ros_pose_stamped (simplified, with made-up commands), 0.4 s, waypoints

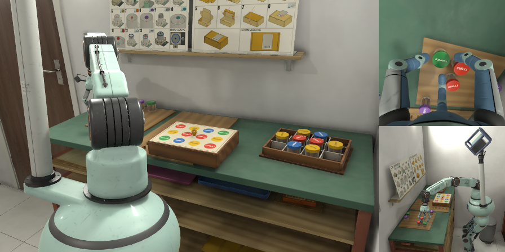R 477 544 89, 5 16 -99, 96 -29 0, 56, tips 0 -36 147, 31 18 147, -31 18 147. Base. Camera -568 -490 535, 82 44 -37, 46 -89 -5
pose: {position: {x: 0.4766, y: 0.5443, z: 0.0887}, orientation: {x: -0.800, y: -0.595, z: -0.067, w: 0.050}}
gripper: {position: 0.0559}
thumb: {thumb_x: 0.0000, thumb_y: -0.0362, thumb_z: 0.1469}
index: {index_x: 0.0314, index_y: 0.0177, index_z: 0.1470}
middle: {middle_x: -0.0306, middle_y: 0.0182, middle_z: 0.1470}
base: {forward: 0.0000, left: 0.0000, turn_left: 0.000}

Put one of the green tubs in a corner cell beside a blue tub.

pose: {position: {x: 0.4759, y: 0.5441, z: 0.0521}, orientation: {x: -0.799, y: -0.595, z: -0.068, w: 0.051}}
gripper: {position: 0.0560}
thumb: {thumb_x: 0.0000, thumb_y: -0.0362, thumb_z: 0.1472}
index: {index_x: 0.0315, index_y: 0.0177, index_z: 0.1469}
middle: {middle_x: -0.0307, middle_y: 0.0183, middle_z: 0.1470}
